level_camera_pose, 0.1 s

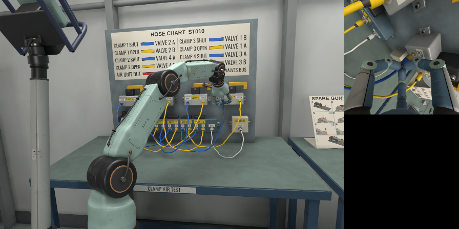R 273 206 1305, 28 76 58, 87 -46 19, 7, tips 0 -10 133, 12 7 130, -8 6 133. Base. Camera 463, -1 19 98, 100 4 0
R568552576528576558587454519007t500500500i500500500m500500500 B500500500

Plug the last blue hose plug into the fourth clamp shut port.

R568551578528575560586453518000t500504498m505496497
